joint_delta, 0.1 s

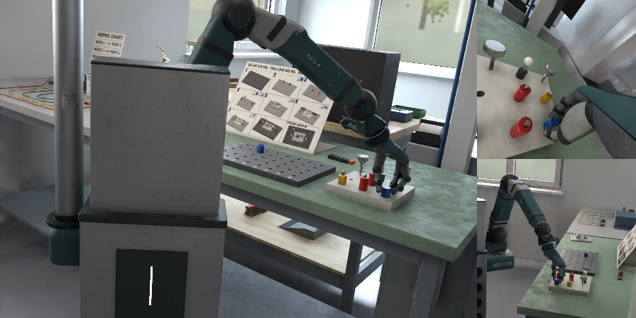R joints 84 17 108 19 0, 135 -556 899, 0 0 -100, 11 -99 0, 17, tips 16 31 125, 22 63 126, 4 63 125. Torso joints 480. Base. Camera -976 -55 1272, 96 -10 -28, -8 -99 9

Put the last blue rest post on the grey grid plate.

R500501501498500485t499500500i499501500m500495500 B500500500
